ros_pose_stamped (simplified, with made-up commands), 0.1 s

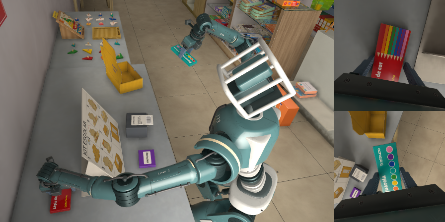R 465 -232 377, 41 -6 -91, -15 -99 0, 56. L 548 542 18, 19 -18 -96, -68 -74 0, 82. Base. Camera -81 787 972, 40 -65 -65, -82 -57 7
right_pose: {position: {x: 0.4651, y: -0.2320, z: 0.3770}, orientation: {x: 0.975, y: -0.071, z: 0.211, w: 0.017}}
right_gripper: {position: 0.0558}
left_pose: {position: {x: 0.5480, y: 0.5421, z: 0.0183}, orientation: {x: 0.924, y: -0.360, z: 0.123, w: 0.048}}
left_gripper: {position: 0.0817}
base: {forward: 0.0000, left: 0.0000, turn_left: 0.000}

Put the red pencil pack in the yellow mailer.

right_pose: {position: {x: 0.4650, y: -0.2320, z: 0.3772}, orientation: {x: 0.975, y: -0.071, z: 0.211, w: 0.017}}
right_gripper: {position: 0.0531}
left_pose: {position: {x: 0.5479, y: 0.5421, z: 0.0182}, orientation: {x: 0.924, y: -0.360, z: 0.123, w: 0.048}}
left_gripper: {position: 0.0802}
base: {forward: 0.0000, left: -0.0001, turn_left: 0.000}
